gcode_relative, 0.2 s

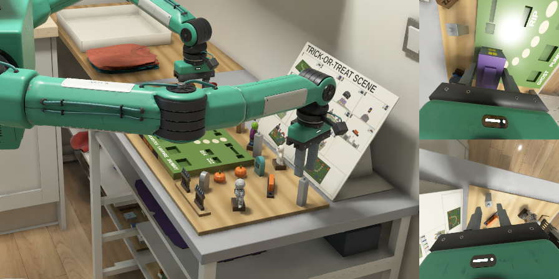R 781 -195 913, 0 0 -100, -79 -61 0, 36. L 584 294 879, 1 0 -100, -96 -26 -1, 60. Base. Camera 294 -1576 1709, 16 88 -45, 99 -16 5

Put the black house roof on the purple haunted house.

T2 G91 G1 X0.4 Y-0.2 Z3.2
